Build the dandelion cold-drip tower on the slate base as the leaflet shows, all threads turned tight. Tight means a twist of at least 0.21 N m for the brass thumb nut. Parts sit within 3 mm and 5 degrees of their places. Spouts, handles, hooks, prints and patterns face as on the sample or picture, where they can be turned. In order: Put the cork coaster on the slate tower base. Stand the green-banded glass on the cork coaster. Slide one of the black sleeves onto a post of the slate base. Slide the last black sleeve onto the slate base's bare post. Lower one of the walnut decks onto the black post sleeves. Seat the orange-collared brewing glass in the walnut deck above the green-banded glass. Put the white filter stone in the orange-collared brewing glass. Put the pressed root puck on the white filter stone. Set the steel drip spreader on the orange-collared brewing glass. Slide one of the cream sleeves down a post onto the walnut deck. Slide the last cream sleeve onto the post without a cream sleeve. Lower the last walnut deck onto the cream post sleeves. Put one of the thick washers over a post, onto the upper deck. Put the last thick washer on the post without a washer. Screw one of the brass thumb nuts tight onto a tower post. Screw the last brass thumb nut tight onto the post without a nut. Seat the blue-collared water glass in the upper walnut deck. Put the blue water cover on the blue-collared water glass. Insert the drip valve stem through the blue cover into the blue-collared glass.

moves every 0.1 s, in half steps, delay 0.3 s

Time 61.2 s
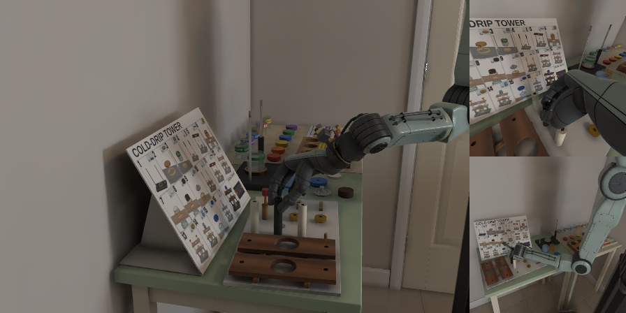C518 R524610503449583476456500590011t520542648i530572649m508573649r487549572e642561536

R500466500
R500450502500496498500r500501498
R499434512500488498500
R493420528500480500500
R490416546500474500500
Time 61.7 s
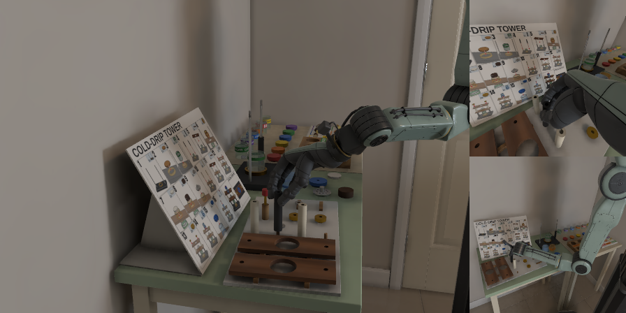C518 R524605503450583475456500590011t520542648i530572649m508573649r487550569e643561536

R489420561502470498500
R487428569502468498500
R485436573502468500500
R485444575502470500500
R485450577502470500500
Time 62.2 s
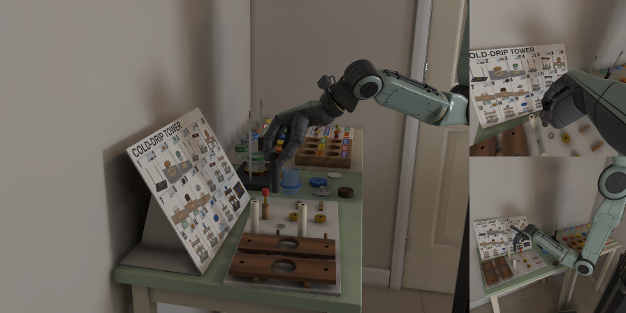C518 R522583514458584465437501577011t520542648i530572649m508573649r487551567e646561540

R485452577502470500500
R483456579504470500500
R482458581504470498500
R482460583502470498500
R482460587502468500500
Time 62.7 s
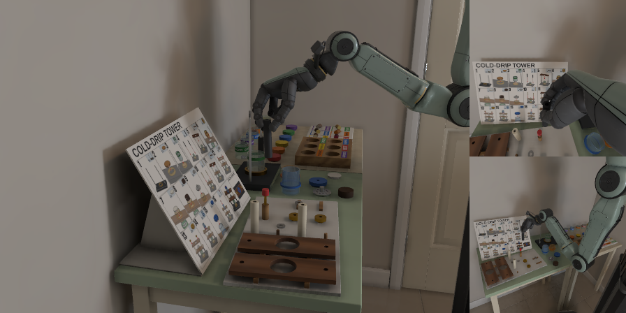C518 R518569535470584455417500556011t520542648i530572649m508573649r487551567e641561541

R482460589504466500500
R482462591504466498500
R482466591502466498500
R482468591502466500500
R482470589504468500500
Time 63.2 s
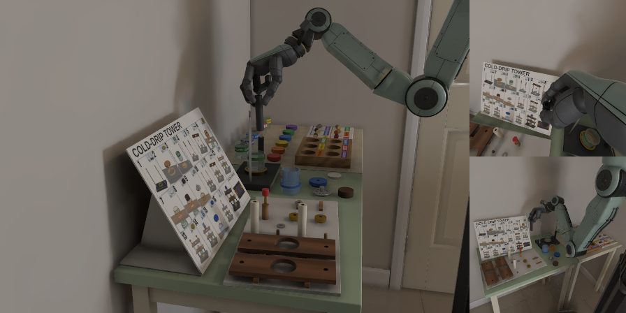C518 R514558558486586451404500527011t520542648i530572649m508573649r487551567e622557552

R484476583504470500500
R487486567502476500500t500511497m500492497r500501500
R490494548502484500500
R495498524502492500500
hold
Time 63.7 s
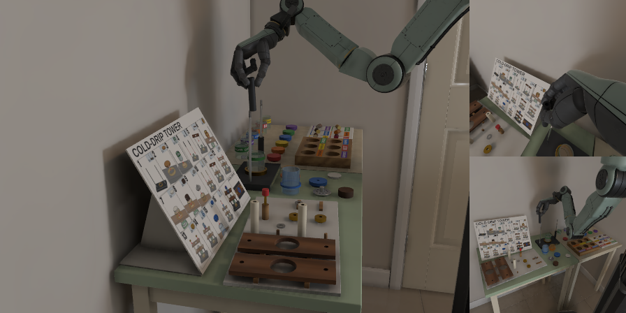C518 R510550582502587450400500497011t520542648i530572649m508573649r487551567e603545572

hold
hold
R500500498500500500500
hold
hold
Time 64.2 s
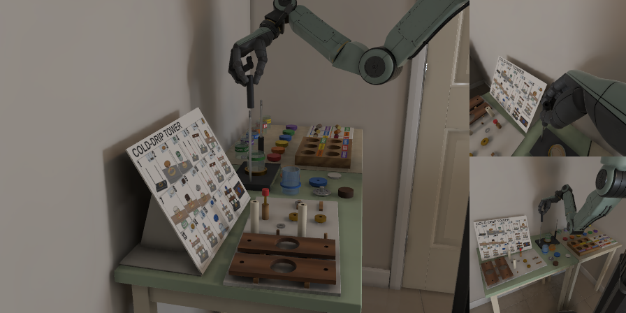C518 R509550587504587451400500491012t520541648i530571649m508572649r487552567e599540577

R500500498
hold
hold
hold
R500502500498498502500
R502506502492498506500
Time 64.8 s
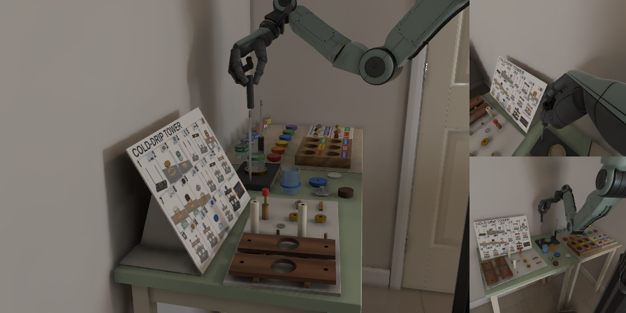C518 R509550586505587451400500491012t520541648i530571649m508572649r487552567e599540577

R504508502492500506500
R502508500
R500508500
R500510500
R500510500
